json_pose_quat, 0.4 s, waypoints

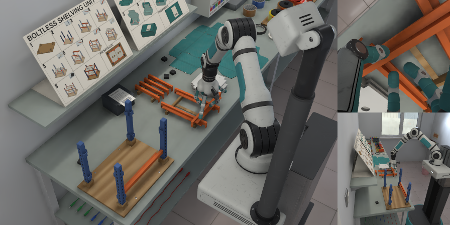R 469 -381 83, 0 0 -100, 100 -1 0, 31, tips 0 -23 146, 113 -37 129, 14 19 146, -14 19 146, -111 -36 131. Base. Camera -199 908 1417, 41 -59 -70, -82 -57 1
{"arm": {"position": [0.469, -0.381, 0.083], "rotation": [0.000, 0.711, 0.703, -0.001], "gripper": 0.031, "thumb": [0.000, -0.023, 0.146], "index": [0.113, -0.037, 0.129], "middle": [0.014, 0.019, 0.146], "ring": [-0.014, 0.019, 0.146], "little": [-0.111, -0.036, 0.131]}, "base": [0.000, 0.000, 0.000]}

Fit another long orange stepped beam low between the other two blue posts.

{"arm": {"position": [0.469, -0.382, 0.061], "rotation": [0.001, 0.712, 0.702, -0.001], "middle": [0.013, 0.019, 0.146], "little": [-0.113, -0.036, 0.128]}}
